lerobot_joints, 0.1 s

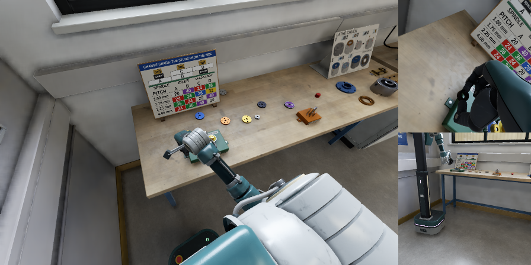R joints -2 15 -9 115 7 -74 14, 473 -158 954, 0 0 -100, 100 2 0, 9, tips 17 27 106, 19 58 108, 6 45 65, -10 42 58, -21 41 53. Torso joints 885. Base. Head -30 54. Camera 115 -39 1597, 51 -29 -81, -50 -87 0
{"j1.pos": -1.5, "j2.pos": 15.2, "j3.pos": -9.5, "j4.pos": 115.2, "j5.pos": 6.6, "j6.pos": -74.3, "j7.pos": 14.3, "grip.pos": 10, "thumb_x.pos": 17.2, "thumb_y.pos": 27.2, "thumb_z.pos": 106.4, "index_x.pos": 18.7, "index_y.pos": 58.1, "index_z.pos": 107.9, "middle_x.pos": 6.3, "middle_y.pos": 44.6, "middle_z.pos": 65.3, "ring_x.pos": -9.7, "ring_y.pos": 42.2, "ring_z.pos": 57.6, "little_x.pos": -21.2, "little_y.pos": 41.3, "little_z.pos": 52.7, "t1.pos": 885.4, "forward.pos": 0.0, "left.pos": 0.0, "turn_left.pos": 0.0, "pan.pos": -30.0, "tilt.pos": 54.0}

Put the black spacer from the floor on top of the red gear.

{"j1.pos": 0.6, "j2.pos": 25.2, "j3.pos": -9.6, "j4.pos": 112.6, "j5.pos": 26.9, "j6.pos": -69.9, "j7.pos": -1.2, "grip.pos": 6, "thumb_x.pos": 17.0, "thumb_y.pos": 28.4, "thumb_z.pos": 105.4, "index_x.pos": 19.0, "index_y.pos": 53.6, "index_z.pos": 105.5, "middle_x.pos": 6.3, "middle_y.pos": 44.6, "middle_z.pos": 65.4, "ring_x.pos": -9.8, "ring_y.pos": 42.7, "ring_z.pos": 56.9, "little_x.pos": -20.8, "little_y.pos": 41.3, "little_z.pos": 53.0, "t1.pos": 885.4, "forward.pos": -0.1, "left.pos": 0.0, "turn_left.pos": 0.0, "pan.pos": -30.0, "tilt.pos": 54.0}
